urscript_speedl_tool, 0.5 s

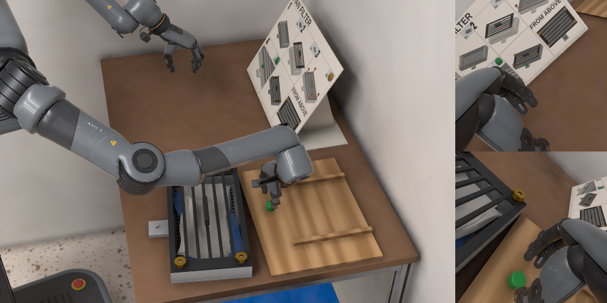R 99 1255 1259, -1 100 0, -22 -1 98, 38, tips 16 19 124, 26 74 125, 6 74 125, -13 40 67. L -137 1152 1681, -2 100 1, -99 -2 -11, 46, tips 17 -16 124, 26 -78 125, 6 -78 125, -15 -78 121. Base. Camera 1307, -1 66 75, 100 1 0

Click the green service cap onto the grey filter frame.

speedl(in_tool([0.001, -0.001, 0.016, 0.00, 0.00, 0.00]), a=5) # right
rq_move(173) # right
set_thumb([0.000, 0.009, 0.000]) # right
set_index([-0.001, -0.009, 0.001]) # right
set_middle([0.000, -0.010, 0.001]) # right
set_ring([0.000, 0.000, 0.000]) # right
speedl(in_tool([0.000, 0.000, 0.000, 0.00, 0.00, 0.00]), a=5) # left
rq_move(133) # left
set_thumb([0.000, 0.000, 0.000]) # left
set_index([0.000, 0.000, 0.000]) # left
set_middle([0.000, 0.000, 0.000]) # left
set_ring([0.000, 0.000, 0.000]) # left
set_base([0.000, 0.000, 0.000])
